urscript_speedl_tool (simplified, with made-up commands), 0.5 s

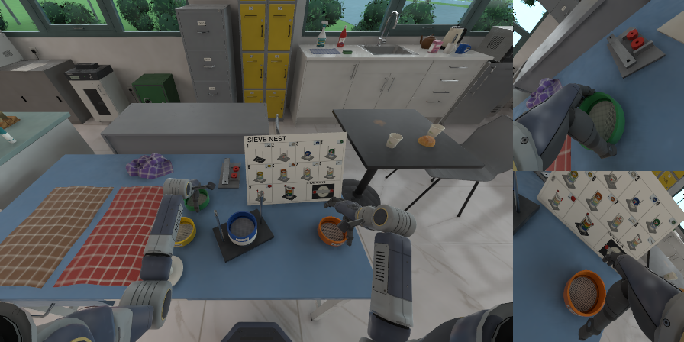R 290 612 342, 0 100 0, -21 0 98, 96, tips 15 -28 114, 21 121 114, 4 122 115, -13 123 112, -29 119 91. L -258 671 497, 0 100 0, 17 0 -99, 96, tips 16 13 121, 21 -107 123, 4 -104 125, -13 -100 122, -27 -98 105. Base. Head 0 45. Camera 1494, 0 71 71, 100 0 0

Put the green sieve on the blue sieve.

right: speedl(in_tool([0.000, 0.000, 0.000, 0.00, 0.00, 0.00]), a=5)
right: rq_move(0)
right: set_thumb([0.000, 0.000, 0.000])
right: set_index([0.000, 0.000, 0.000])
right: set_middle([0.000, 0.000, 0.000])
right: set_ring([0.000, 0.000, 0.000])
right: set_little([0.000, 0.000, 0.000])
left: speedl(in_tool([0.007, 0.004, -0.073, 0.00, 0.00, 0.00]), a=5)
left: rq_move(20)
left: set_thumb([-0.004, 0.001, -0.001])
left: set_index([0.000, 0.000, 0.000])
left: set_middle([0.000, 0.002, 0.001])
left: set_ring([0.002, -0.003, -0.001])
left: set_little([0.000, 0.000, 0.000])
set_base([0.000, 0.000, 0.000])
set_head([0.00, 0.00])
